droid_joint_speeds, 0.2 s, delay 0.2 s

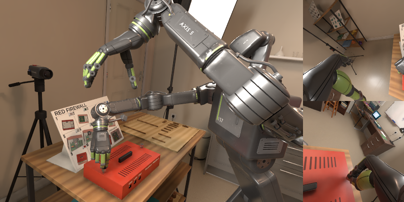R joints 74 17 -75 47 107 -75 -73, 582 -69 107, 0 0 -100, -10 99 0, 0, tips 14 42 123, 24 47 125, 5 49 124, -10 41 60, -21 40 54. L joints 110 23 -68 72 71 -99 45, 577 122 479, 0 0 -100, -100 0 0, 96, tips 15 12 123, 21 -106 124, 4 -106 125, -13 -107 122, -28 -104 102. Torso joints 442. Base. Camera 599 617 568, -25 -93 -25, -97 23 11

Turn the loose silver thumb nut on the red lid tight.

[0.06, 0.37, -0.35, 0.93, -0.98, 0.79, 2.25, 1.00, -0.003, -0.006, -0.002, 0.005, 0.000, 0.000, 0.000, 0.000, 0.000, 0.000, 0.000, 0.000, 0.000, 0.000, 0.000, 0.00, 0.00, 0.00, -0.01, 0.00, 0.00, -0.01, 0.00, 0.000, 0.000, 0.000, 0.000, 0.000, 0.000, 0.000, 0.000, 0.000, 0.000, 0.000, 0.000, 0.000, 0.000, 0.000, 0.000, 0.000, 0.000, 0.00]
